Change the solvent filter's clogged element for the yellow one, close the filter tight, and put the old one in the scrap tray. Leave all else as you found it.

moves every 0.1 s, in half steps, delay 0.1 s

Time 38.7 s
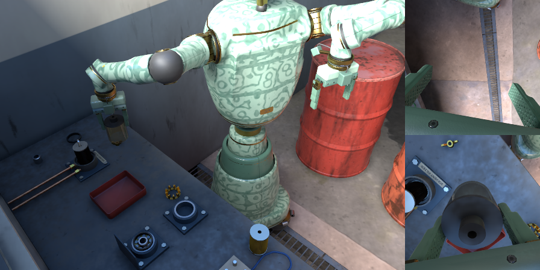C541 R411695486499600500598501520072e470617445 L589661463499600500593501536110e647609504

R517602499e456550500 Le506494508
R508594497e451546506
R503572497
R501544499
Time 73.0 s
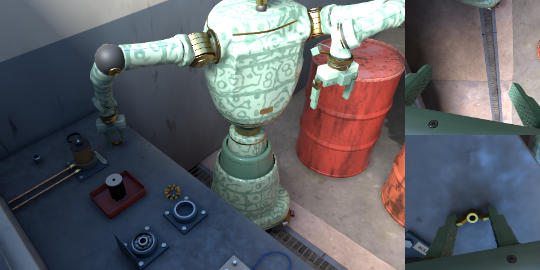C541 R396739513500600500598500520044e424625477 L589661463499600500593501536110e647609504

hold
hold
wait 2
R498486496
R498466496
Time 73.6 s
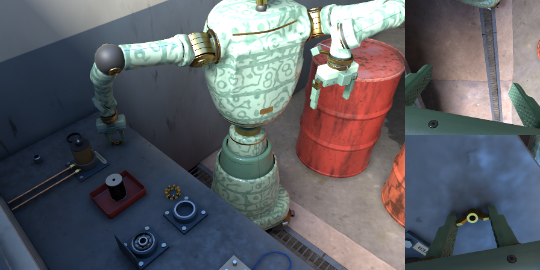C541 R396739513500600500598500520044e423625477 L589661463499600500593501536110e647609504

R498440496
R497418494
R497404492
R495398490501498499500
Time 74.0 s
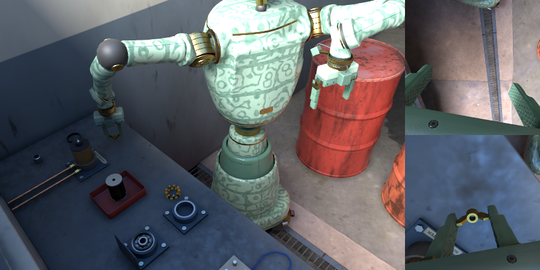C541 R396728513500600500598501520044e428618473 L589661463499600500593500536110e647609504

R492396488501494499500
R487400482499492499500
R479424475499490499500e512472505
R469450466500486500500e500484511
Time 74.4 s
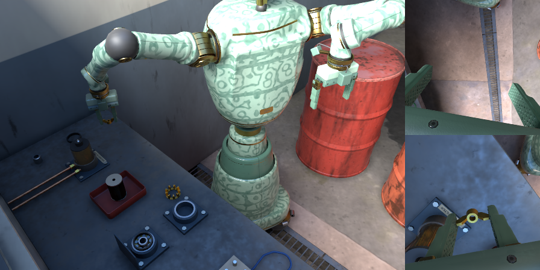C541 R395706511500600500597500524044e439608467 L589661463499600500593500536110e647609504

R457474449500478500500
R447490437500470500500
R441498428500466500500
R438502426500464500500
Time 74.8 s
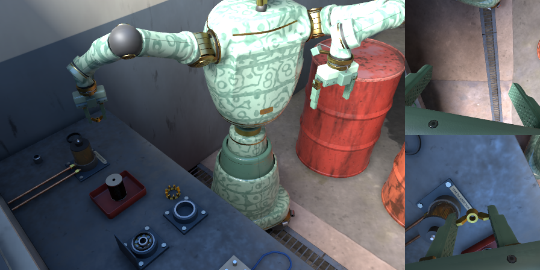C541 R387699502500600500592500539044e441606466 L589661463499600500593501536110e647609505

R439506427500464500500
R442510433499468501500
R460516452499476501500
R479520472499484501500
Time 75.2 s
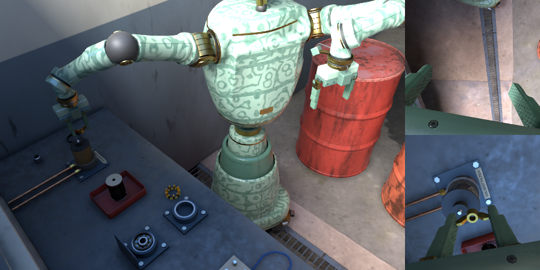C541 R374700487501600501579499561044e437612466 L589661463499600500593501536110e647609505

R492514488
hold
hold
hold
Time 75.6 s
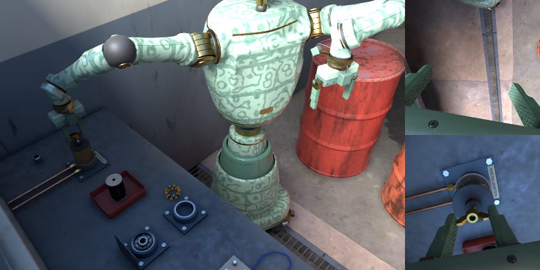C541 R372703484500600500575500567044e435614467 L589661463499600500593501536110e647609505

R500508497
R501516496
R501516496
R498514496500502500500
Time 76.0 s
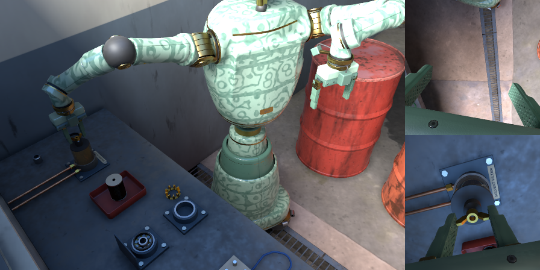C541 R372705484500600500575500567045e435614467 L589661463499600500593501536110e647609504

R497508497500518500500
R497508497500540500500
R497508497501568499500
R497510497501590499500e490526499
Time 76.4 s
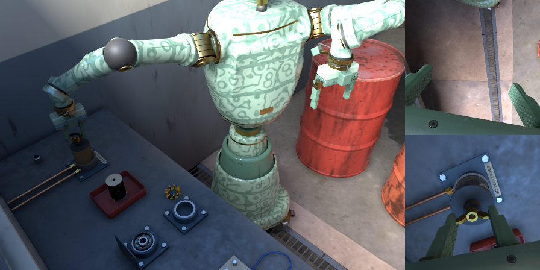C541 R372705484500600500586500550044e435616466 L589661463499600500593501536110e647609504

R497510497501600499500e489526500
R497510497501602499500
R499510499500602500500
R499510499500604500500
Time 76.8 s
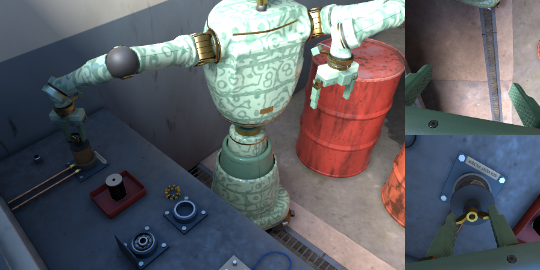C541 R372705484500600500598500481044e436621463 L589661464499600500593501536110e647609504

R499508499501604499500
R499508499500600497500
R499508499500580497500
R500508497501556499500
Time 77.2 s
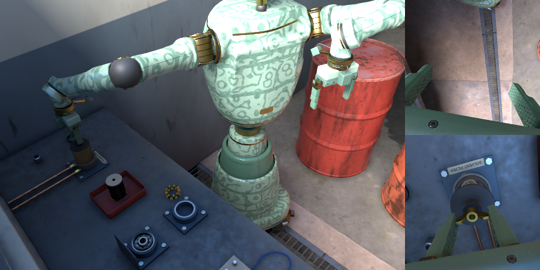C541 R371705484500600499561500420044e438627459 L589661463499600500593501535110e647609504

R500504497500530500500
R500498497
hold
hold
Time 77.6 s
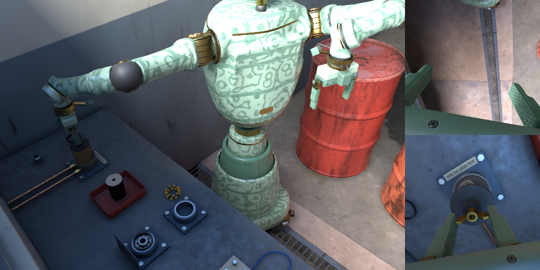C541 R371705484500600500545500411044e438629458 L589661463499600500593500535110e647609504

hold
R500496497
R500494497
R500492497
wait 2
R500496497
R500498497501500499514
Re484492518
hold
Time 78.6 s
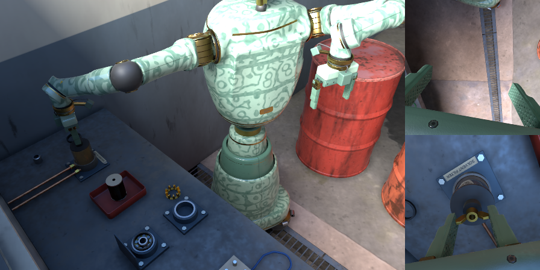C541 R371705484500600500545500411044e438629458 L589661463499600500593501536110e647609505

R500500497
R497502494500498500500
R490502488500486500500
R485502481500472500500
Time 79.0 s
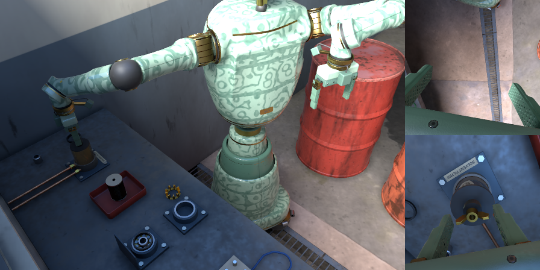C541 R371705484500600500546500411058e438628459 L589661463499600500593501536110e647609505

R496502477500466500500
R511502477500468500500
R511500483500480500500
R503498491500492500500
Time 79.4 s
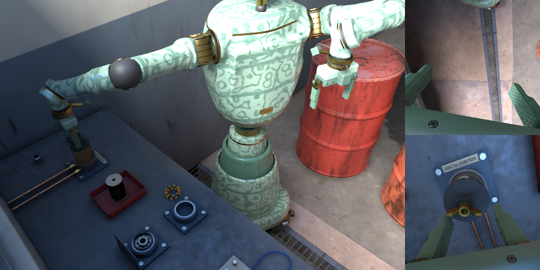C541 R371706480500600500564500423058e438627459 L589661463499600500593501536110e647609504

hold
hold
R510500510500492500500
R522500520500480500500
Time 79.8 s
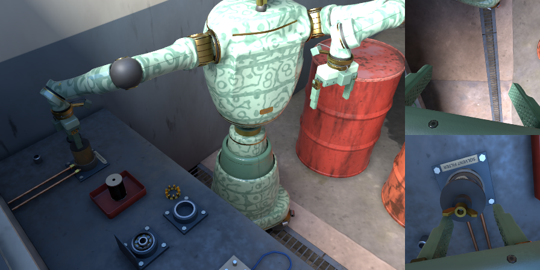C541 R371706480500600500567500426058e439627459 L589661463499600500593501535110e647609505

R538500527500472500500
R550500522500466500500
R551500501500464500500
R543500477501464499500
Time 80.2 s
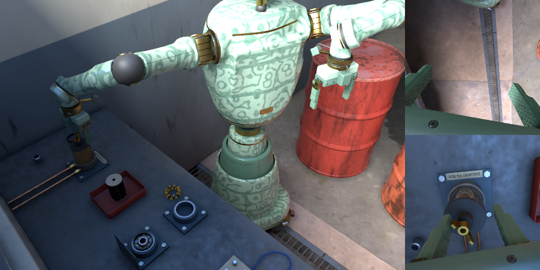C541 R379706485500600499580500440058e442622457 L589661464500600500593500535110e647609504

R526500461501462499500
R503500456501462499500
R477498460500464500500
R462500470500464500500
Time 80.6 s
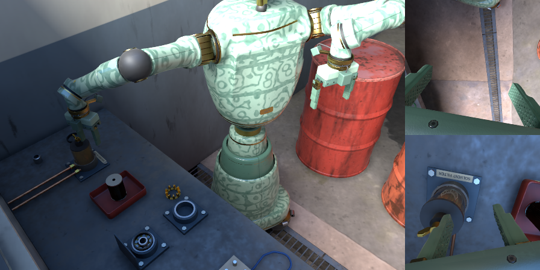C541 R385706480500600500593500464058e447619455 L589661463499600500593501535110e647609504

R456500497500462500500e448496541
R454500526500462500500
R468500546500462500500
R485500557500464500500
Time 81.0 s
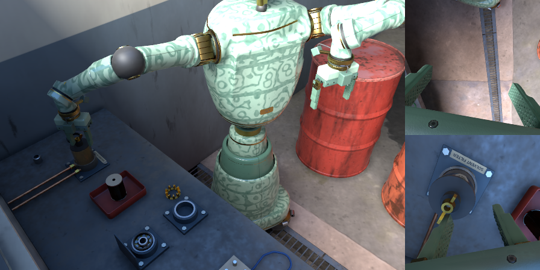C541 R377706479500600500600500491057e440619460 L589661463499600500593501536110e647609505

R506500558500464500500
R524500553501464501500
R541500527501464501500
R545498498500464500500
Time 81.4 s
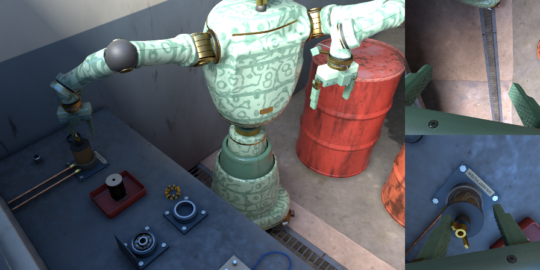C541 R377706491500600500598500519058e437615464 L589661463499600500593501536110e647609504

R536498476500462500500
R520500464500462500500
R498500455501464499500
R479500455501464499500
